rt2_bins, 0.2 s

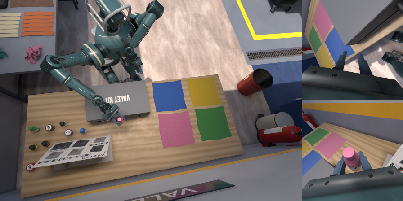R 528 -383 263, 83 10 -55, 13 -99 1, 38. L 317 -4 192, 57 -1 -82, -82 -1 -57, 36. Base. Camera 729 -449 1287, -15 29 -94, 71 70 10

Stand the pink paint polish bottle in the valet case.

0 128 128 128 128 128 128 180 128 128 128 128 128 128 172 118 128 102
